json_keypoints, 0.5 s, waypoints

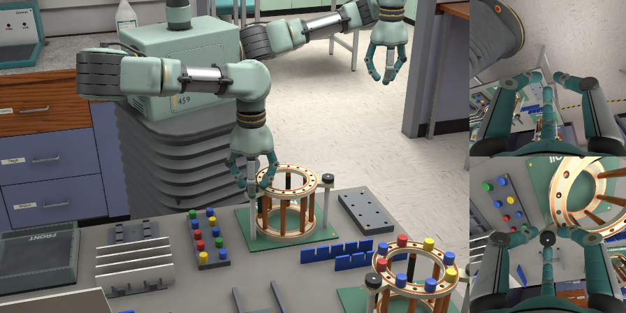R 448 -59 147, 0 0 -100, 91 42 0, 36, tips 0 -26 146, 22 13 146, -23 13 147. L 361 418 269, 0 0 -100, 14 99 0, 22, tips 0 19 147, 16 -10 146, -16 -9 147. Base. Camera 1258 -588 730, -76 46 -47, 53 85 -3
{"right": {"points": [447.9, -58.2, 267.1, 422.3, -70.2, 147.2, 473.3, -46.9, 147.0], "thumb": [0.0, -26.0, 146.0], "index": [22.2, 13.3, 146.1], "middle": [-22.6, 13.1, 146.5]}, "left": {"points": [360.6, 417.8, 389.2, 363.6, 438.3, 269.2, 357.9, 396.9, 269.3], "thumb": [0.0, 18.9, 146.8], "index": [16.5, -9.5, 146.5], "middle": [-16.3, -9.5, 146.7]}, "base": [0.0, 0.0, 0.000]}

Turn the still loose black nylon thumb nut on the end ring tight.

{"right": {"points": [449.1, -58.4, 267.0, 427.8, -66.8, 147.1, 469.7, -51.1, 146.9], "thumb": [0.0, -19.9, 147.0], "index": [17.8, 10.1, 147.1], "middle": [-16.6, 8.9, 146.6]}, "left": {"points": [360.7, 417.7, 389.2, 363.8, 438.3, 269.2, 358.0, 396.8, 269.3], "index": [16.5, -9.6, 146.4], "middle": [-15.8, -9.1, 146.9]}, "base": [-0.1, 0.0, 0.000]}
